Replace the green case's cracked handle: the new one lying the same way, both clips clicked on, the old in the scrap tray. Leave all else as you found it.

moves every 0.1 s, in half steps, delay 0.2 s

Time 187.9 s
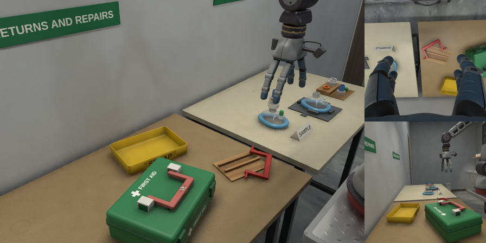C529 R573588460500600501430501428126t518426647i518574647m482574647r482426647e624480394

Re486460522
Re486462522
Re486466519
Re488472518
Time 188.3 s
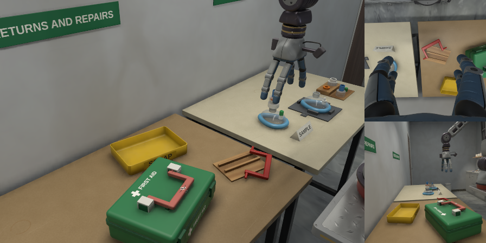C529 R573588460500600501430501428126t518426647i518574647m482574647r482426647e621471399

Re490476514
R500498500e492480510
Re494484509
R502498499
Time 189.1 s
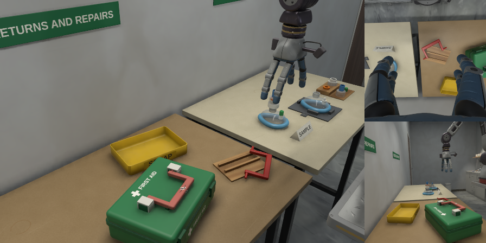C529 R573588460500600501430501428126t518426647i518574647m482574647r482426647e617462404

hold
hold
R486506493500508500500t500502500i500498500m500498500r500502500
R466514485500518500500t500506500i500494500m500494500r500506500
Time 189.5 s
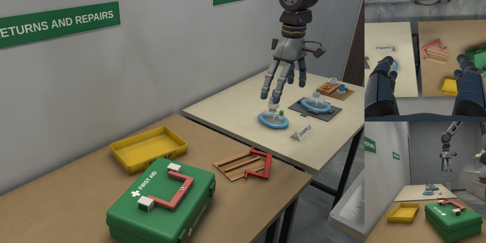C529 R573588460500600501430501428126t518426647i518574647m482574647r482426647e617462404

R446524476500526500500t500509500i500491500m500491500r500509500
R432530471500532500500t500510500i500490500m500490500r500510500
R423534467500536500500t500509500i500490500m500490500r500510500
R421534464500538500500t500507500i500490500m500490500r500510500
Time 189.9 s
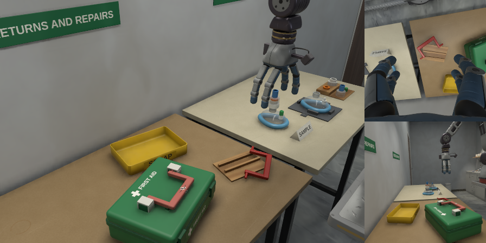C529 R566591457500600501422501437120t518432647i518568647m482568647r482432647e613463407

R421534464500538500500t500506500i500489500m500489500r500511500
R421534464498538501500t500505500i500489500m500489500r500511500
R420534467498538501500t500506500i500489500m500489500r500511500
R420536467501538502500t500507500i500489500m500489500r500511500
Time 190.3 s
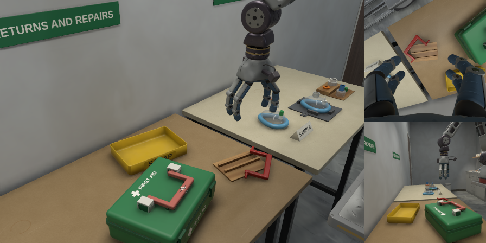C529 R547599448501600501407501464094t518443647i518553647m482553647r482447647e600467410

R419536465501538502500t500508500i500496500m500496500r500504500
R419534465498540501500t500508500i500496500m500496500r500504500
R419534465498540501500t500505500i500500499m500500499r500500499
R421534464501538502500t500507500i500482498m500482498r500518498
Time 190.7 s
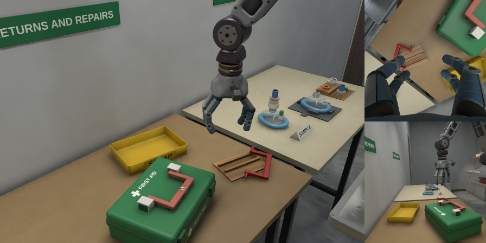C529 R529607441501600501400501493075t518452647i518543647m482543647r482457647e586472412

R421536464501538502500t500498500i500499500m500499500r500501500
R420536467498538501500t500500499i500501500m500501500r500499500
R424532469498536501500t500503499i500502500m500502500r500498500
R432528471501532502500t500504500i500503500m500503500r500497500
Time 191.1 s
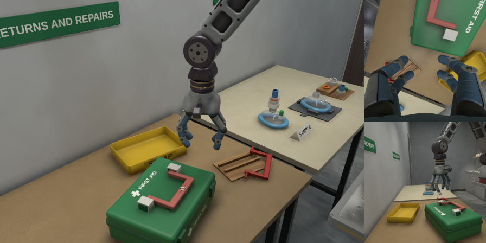C529 R511615433501600501402501522064t518456647i518536646m482536646r482464646e571480411

R450522476501524502500t500502500i500502500m500502500
R468514485498516501500
R486506493498508501500
R494502499r500499500
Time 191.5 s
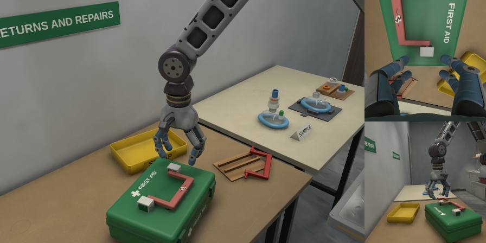C529 R499620428501600501409500541064t518459647i518539646m482539646r482461646e560488409

hold
hold
hold
R502510499t500504500i500496500m500496500r500504500
R503520498t500507500i500493500m500493500r500507500
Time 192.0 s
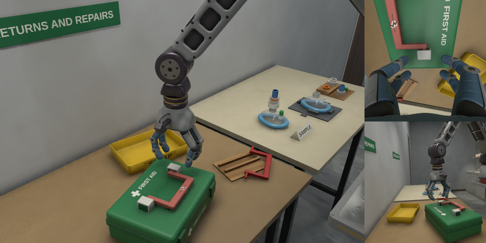C529 R497621427500600500410500544066t518459646i518540646m482540646r482459647e559489409

R502524499t500510500i500490500m500490500r500510500
R500524500t500511500i500489500m500489500r500511500
R500524500t500511500i500488500m500488500r500512500
R500520500t500511500i500488500m500488500r500512500
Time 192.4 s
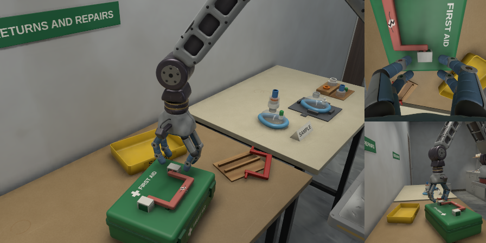C529 R497624427500600500410500544054t518465646i518535646m482535646r482465647e557491409

R500512500t500511500i500488500m500488500r500512500
Rt500511500i500488500m500488500r500512500
Rt500507497i500489496m500491496r500510496
Rt500522489i500467483m500472485r500528485
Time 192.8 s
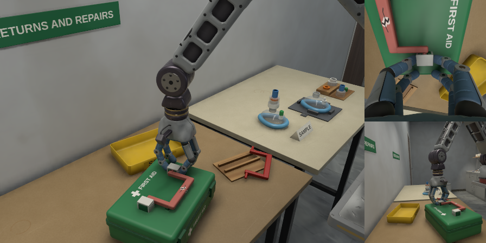C529 R497628426500600500410500544028t518478647i518522647m482519647r482481647e555493410

Rt500536478i500451465m500460469r500541469
Rt500539475i500449461m500463470r500537470
Rt500541475i500447460m500465472r500535472
Rm500465474r500535474
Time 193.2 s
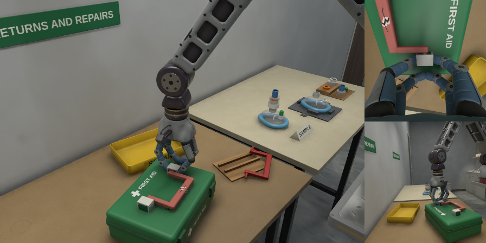C529 R497629427500600500410500544025t518480646i518520646m482505639r482495640e555493410

Rt500540476
Rr500535473
hold
R498498501498502501500
R499500503492502506500
R499500503484500508500
R499500503478500510500
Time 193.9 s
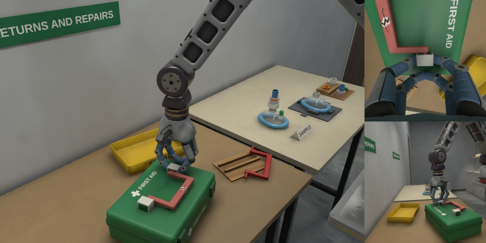C529 R497629426500600499410500544025t518480646i518520646m482505640r482495641e555493410

R501500504475500512500
R501498504476500514500
R499496503477500513500
R498498501486500507500
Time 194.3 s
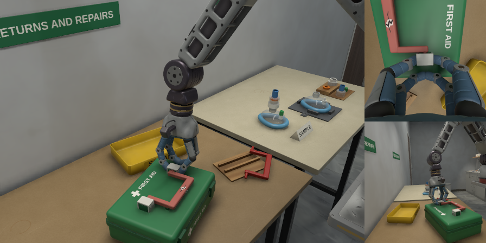C529 R497629427492598483410500544025t518480646i518520646m482504640r482495640e557493416

hold
hold
R500500500
hold
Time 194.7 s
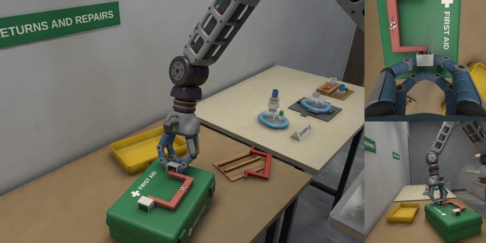C529 R497629427488596475410500544025t518480646i518520646m482504640r482495641e558494420

R500496500503502498500
R499490498510502493500
R499484498518500491500
R499480498522500490500
R499478496525500488500
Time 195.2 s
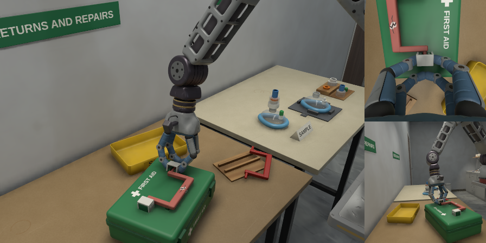C529 R497628427489597478411500545025t518480646i518520646m482504640r482495641e558493418

R501476497524500486500
R504480509516502492500
R509486521
R513494527502500499500
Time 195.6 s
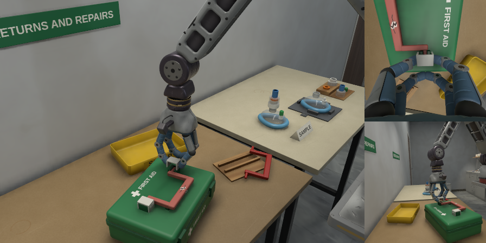C529 R497623427498600495410500545025t518480646i518520646m482504640r482495641e559490411

R513502527
R511514519
R507522510
R503526505
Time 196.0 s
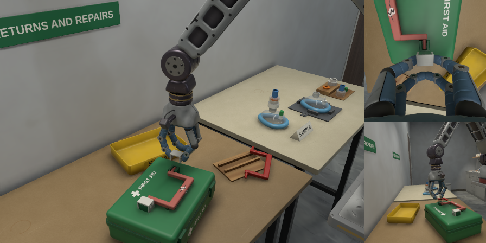C529 R499621431499600499411500545025t518480646i518520646m482504640r482495641e560489412

R501526502
R500522500
R500514500
R500508500
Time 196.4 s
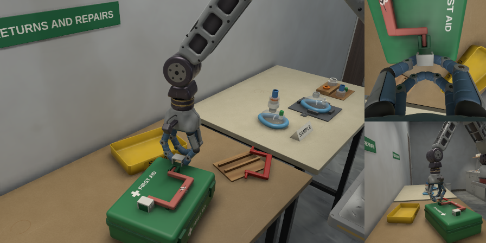C529 R500627433499600498411500545025t518480646i518520646m482504640r482495641e558492414

hold
hold
hold
Rt500522491i500468485m500480488r500520488
